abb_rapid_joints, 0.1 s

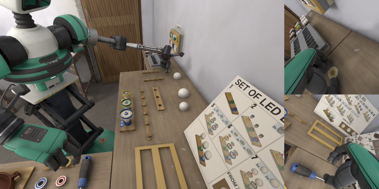R joints 32 43 -1 115 57 -92 -3, 506 -276 955, 1 0 -100, 89 45 1, 32, tips 15 23 124, 24 71 125, 6 70 125, -10 40 66, -22 39 59. L joints 53 57 -43 62 31 -96 106, 491 608 796, -1 0 -100, 35 -94 0, 16, tips 17 -23 106, 17 -66 108, 7 -44 74, -10 -40 66, -21 -39 59. Torso joints 224. Base. Camera 797 -351 1297, -40 71 -58, 89 46 -6
T_ROB_R: MoveAbsJ [31.6,42.8,-1.2,115.4,56.7,-91.6,-2.6], vmax, fine, tool0;
T_ROB_R: g_MoveTo 32.0;
T_ROB_R: Set_thumb [14.9,23.4,124.2];
T_ROB_R: Set_index [23.5,70.5,125.5];
T_ROB_R: Set_middle [6.4,70.3,125.5];
T_ROB_R: Set_ring [-9.9,40.2,65.7];
T_ROB_R: Set_little [-21.6,39.2,59.5];
T_ROB_L: MoveAbsJ [53.4,57.0,-43.1,61.6,31.3,-95.9,105.9], vmax, fine, tool0;
T_ROB_L: g_MoveTo 16.4;
T_ROB_L: Set_thumb [17.1,-23.5,106.2];
T_ROB_L: Set_index [17.3,-66.1,107.8];
T_ROB_L: Set_middle [6.5,-43.6,74.3];
T_ROB_L: Set_ring [-9.6,-40.2,66.3];
T_ROB_L: Set_little [-21.2,-39.0,59.5];
Set_torso [224.5];
Set_base [0.0,0.0,0.0];

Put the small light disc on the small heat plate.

T_ROB_R: MoveAbsJ [31.7,42.7,-1.3,115.3,56.7,-91.6,-2.6], vmax, fine, tool0;
T_ROB_R: g_MoveTo 32.2;
T_ROB_R: Set_thumb [15.0,23.2,124.2];
T_ROB_R: Set_index [23.5,70.6,125.0];
T_ROB_R: Set_middle [6.4,70.2,125.5];
T_ROB_R: Set_little [-21.4,39.3,59.5];
T_ROB_L: MoveAbsJ [53.4,56.9,-43.2,61.4,31.3,-95.8,105.9], vmax, fine, tool0;
T_ROB_L: g_MoveTo 13.6;
T_ROB_L: Set_thumb [17.1,-26.1,106.2];
T_ROB_L: Set_index [17.9,-63.5,107.0];
T_ROB_L: Set_middle [6.5,-43.6,74.6];
T_ROB_L: Set_ring [-10.1,-40.2,66.3];
T_ROB_L: Set_little [-20.6,-39.1,59.5];
